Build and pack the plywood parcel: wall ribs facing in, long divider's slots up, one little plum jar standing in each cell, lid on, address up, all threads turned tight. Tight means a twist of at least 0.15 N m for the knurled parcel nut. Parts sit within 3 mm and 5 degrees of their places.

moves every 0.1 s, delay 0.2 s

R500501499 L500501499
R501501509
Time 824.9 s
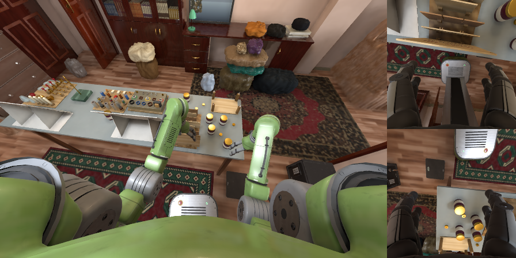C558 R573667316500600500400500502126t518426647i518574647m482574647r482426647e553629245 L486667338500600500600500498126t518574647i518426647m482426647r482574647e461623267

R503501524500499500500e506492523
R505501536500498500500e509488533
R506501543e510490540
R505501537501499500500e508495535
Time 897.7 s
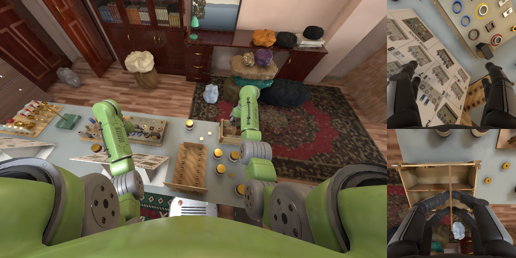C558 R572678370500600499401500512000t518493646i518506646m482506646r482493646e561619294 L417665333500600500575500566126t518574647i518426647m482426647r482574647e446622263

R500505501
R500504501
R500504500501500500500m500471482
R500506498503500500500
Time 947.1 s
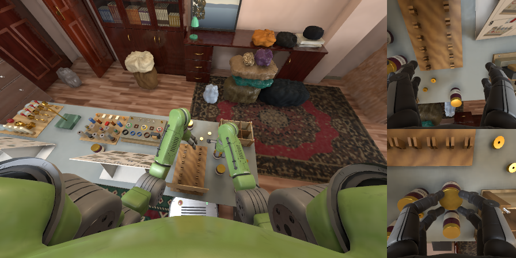C558 R544697328500600500512500599026t519479646i518521646m482519645r482478646e552624251 L488678334500600500404500527126t518574647i518426647m482426647r482574647e461639265

R500500499t499513495i500479491m500481492r500522491
R500503499t499511496i500481493m500484494r500520493
R500506499t499503499i500492497m500495498r500509497
R500507499t499493501i500505500m500507501r500496500
Rt499490501i500510500m500512501r500491500
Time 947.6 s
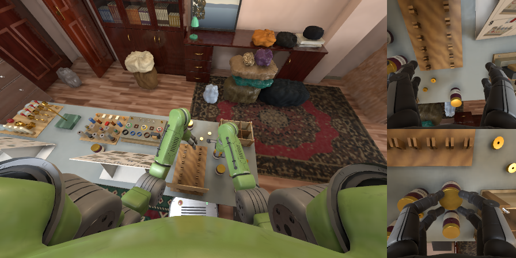C558 R544697328500600500512500599026t519479646i518521646m482519646r482478646e552624251 L488678334500600500404500527126t518574647i518426647m482426647r482574647e461639265

Rt500489501i500511501m500513501r500489501
Rt500495500i500507500m500508500r500493500
Ri500502500m500503500r500498500
hold
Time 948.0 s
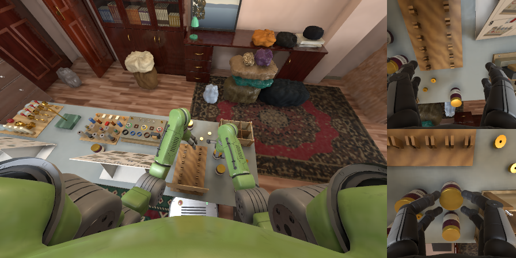C558 R544698328500600500512500599045t518469647i518530646m482530646r482470647e552625251 L488678334500600500404500527126t518574647i518426647m482426647r482574647e461639265

R500497499m500499500
R500491499
R500490499
hold
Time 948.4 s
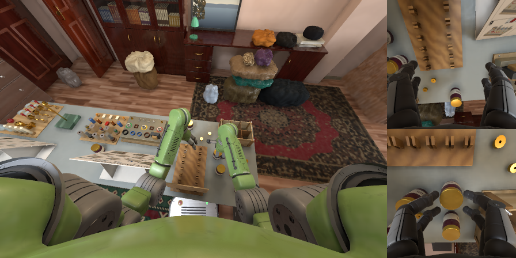C558 R544697328500600501512499599046t518469646i518531646m482531646r482469646e552624251 L488678334500600500404500527126t518574647i518426647m482426647r482574647e461639265

hold
hold
R499505499499500499500
R498510499
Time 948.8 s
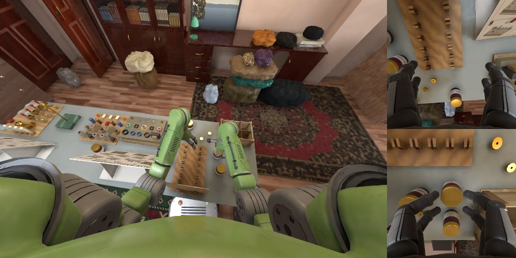C558 R544695328500600501512500599046t518469646i518531646m482531646r482469646e552624251 L488678334500600500404500527126t518574647i518426647m482426647r482574647e461639265

R498509499
hold
R500501499
R500501499
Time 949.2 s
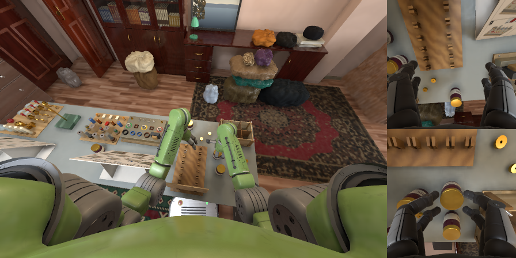C558 R543698328500600500512500599046t518469646i518531646m482531646r482469646e552624252 L488678334500600500404500527126t518574647i518426647m482426647r482574647e461639265

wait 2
Rt500505500i500495500m500495500r500505500
Rt500511500i500489500m500489500r500511500
Rt500508500i500492500m500492500r500508500
Rt500506499i500491498m500491498r500509498
Rt500501500i500499500m500499500r500501500
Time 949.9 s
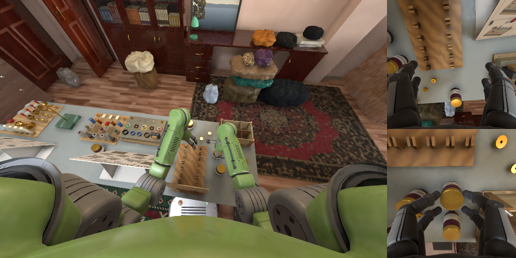C558 R543698328500600500512500599032t518476646i518525646m482524646r482475647e552624252 L488678334500600500404500527126t518574647i518426647m482426647r482574647e461639265

Rt500502500i500497500m500497500r500503500
Rt500510497i500486495m500485495r500515495
Rt500517493i500474489m500474489r500526489
Rt500516493i500473488m500473488r500527488
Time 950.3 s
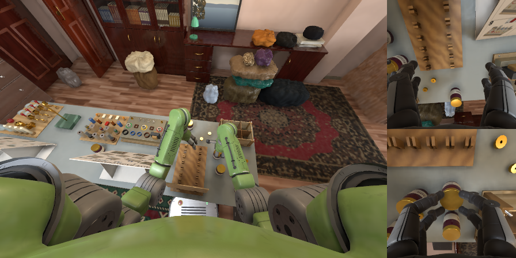C558 R543698328500600500512500599026t518480646i518522646m482522646r482478646e552624252 L488678334500600500404500527126t518574647i518426647m482426647r482574647e461639265

Rt500503499i500484495m500485495r500520493
Rt500487506i500502502m500505502r500508499
Ri500504502m500507503r500510498
R500500499i500503502m500507503r500510498
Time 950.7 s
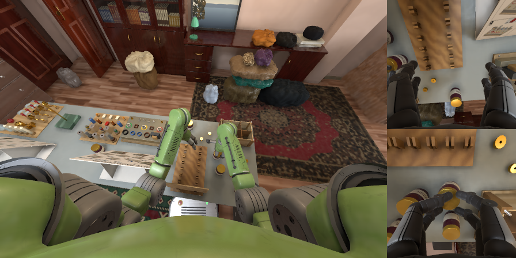C558 R543698328500600500512500599005t518495640i518516644m482513644r482473648e552624252 L488678334500600500404500527126t518574647i518426647m482426647r482574647e461639265

R500495499i500500501r500508499
R499493499t500498501m500501500r500508498
Ri500498499m500498499r500504499
Rr500498500
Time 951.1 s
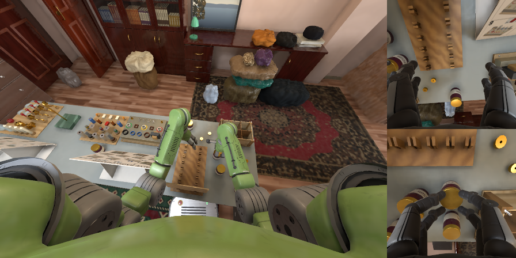C558 R544696328500600500512500599024t518481646i518521648m482521648r482483646e552624252 L488678334500600500404500527126t518574647i518426647m482426647r482574647e461639265

Rr500496501
hold
hold
Rt500495500i500505500m500505500r500493500
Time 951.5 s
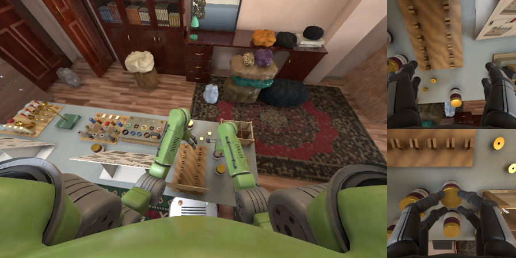C558 R543696328500600500512500599023t518480647i518519647m482519647r482482646e552624252 L488678334500600500404500527126t518574647i518426647m482426647r482574647e461639265

Rt500489500i500511500m500511500r500488500
Ri500511500m500511500r500489500
hold
hold
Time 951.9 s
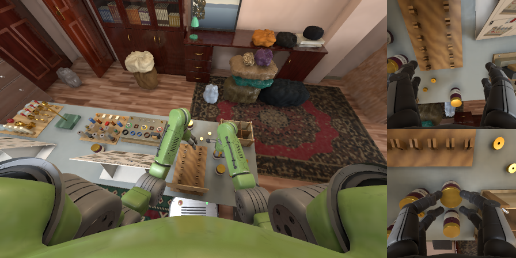C558 R543696328500600500512500599041t518471647i518528647m482528647r482472647e552624252 L488678334500600500404500527126t518574647i518426647m482426647r482574647e461639265

hold
R500499500
R500497500
R500496499
hold
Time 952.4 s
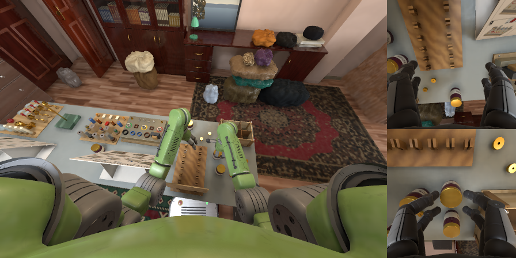C558 R543695328500600500512500599046t518470647i518531647m482531647r482469647e552623252 L488678334500600500404500527126t518574647i518426647m482426647r482574647e461639265

R500500499
hold
hold
R500507499
R499513498
